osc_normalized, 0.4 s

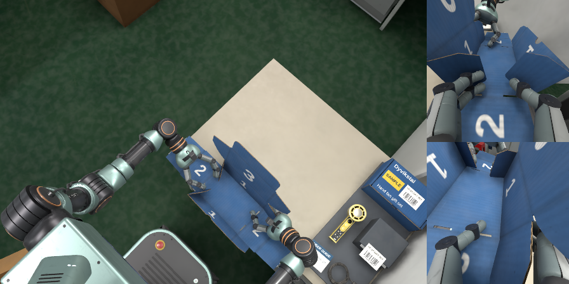R 504 -108 845, 12 81 -57, 95 7 30, 40, tips 0 -29 145, 12 28 147, -12 28 147. L 452 82 852, -4 -91 -42, -100 5 0, 42, tips 0 29 145, 12 -31 146, -12 -29 146. Base. Camera 267 -115 2234, 21 19 -96, 69 -73 0

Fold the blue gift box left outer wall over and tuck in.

[0.001, 0.003, 0.000, 0.000, 0.000, 0.000, 0.31, 0.000, 0.000, 0.000, 0.000, 0.000, 0.000, 0.000, 0.000, 0.000, 0.044, 0.529, 0.109, -0.021, 0.000, 0.246, 0.12, 0.000, 0.022, 0.004, 0.000, -0.017, 0.006, 0.000, -0.023, 0.004, 0.000, 0.000, 0.000]
